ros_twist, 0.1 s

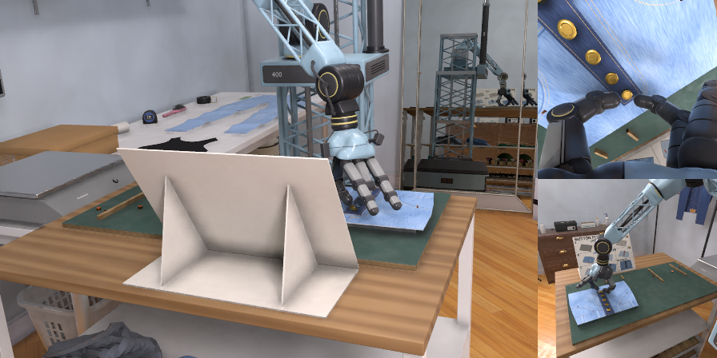R 706 363 51, 9 11 -99, 61 78 14, 20, tips 0 -23 158, 30 122 160, 0 20 160, -30 124 158. Base. Camera 1952 777 520, -86 -43 -29, -43 90 -7

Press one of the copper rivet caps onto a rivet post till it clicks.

twist: {linear: {x: 0.000, y: 0.006, z: 0.037}, angular: {x: 0.00, y: 0.00, z: 0.00}}
gripper: {position: 0.020}
thumb: {thumb_x: 0.000, thumb_y: 0.000, thumb_z: 0.000}
index: {index_x: 0.000, index_y: 0.000, index_z: 0.000}
middle: {middle_x: 0.000, middle_y: 0.000, middle_z: 0.000}
ring: {ring_x: 0.000, ring_y: 0.000, ring_z: 0.000}
cmd_vel: {linear: {x: 0.000, y: 0.000}, angular: {z: 0.00}}
